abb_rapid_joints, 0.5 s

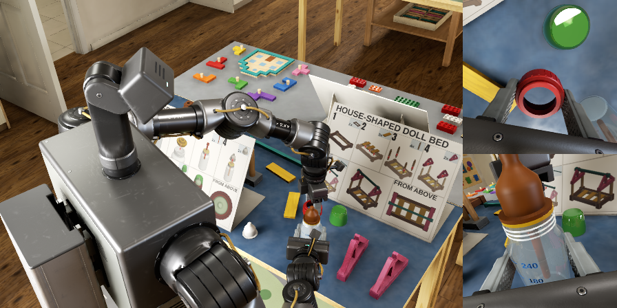R joints 12 8 -40 83 -5 -9 -167, 566 21 72, 74 65 -19, 66 -75 0, 59. L joints 81 -5 -130 37 -56 24 -62, 642 96 59, 0 0 -100, -41 -91 0, 57. Torso joints 794. Base. Camera -191 -753 1197, 43 66 -61, 81 -58 -6
T_ROB_R: MoveAbsJ [12.0,7.7,-40.4,83.5,-4.9,-8.6,-167.1], vmax, fine, tool0;
T_ROB_R: g_MoveTo 58.9;
T_ROB_L: MoveAbsJ [80.5,-5.4,-129.8,36.5,-56.2,24.3,-61.7], vmax, fine, tool0;
T_ROB_L: g_MoveTo 57.0;
Set_torso [794.2];
Set_base [0.0,0.0,0.0];

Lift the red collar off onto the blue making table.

T_ROB_R: MoveAbsJ [12.1,7.7,-40.4,83.3,-4.9,-8.5,-167.2], vmax, fine, tool0;
T_ROB_R: g_MoveTo 44.8;
T_ROB_L: MoveAbsJ [75.9,-9.4,-140.7,28.6,-48.3,31.9,-73.3], vmax, fine, tool0;
T_ROB_L: g_MoveTo 45.0;
